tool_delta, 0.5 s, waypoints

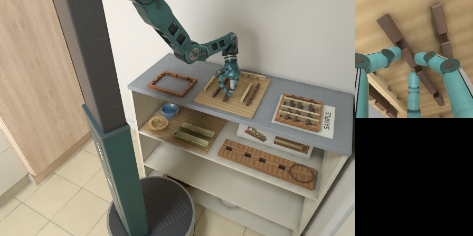R 241 720 1080, 0 100 0, -13 0 99, 29, tips 0 -29 153, 9 5 153, -26 15 152. Base. Camera 756, -1 64 77, 100 2 0

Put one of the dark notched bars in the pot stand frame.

R493508453485466503485t500502500i492495495m502499499 B500500500
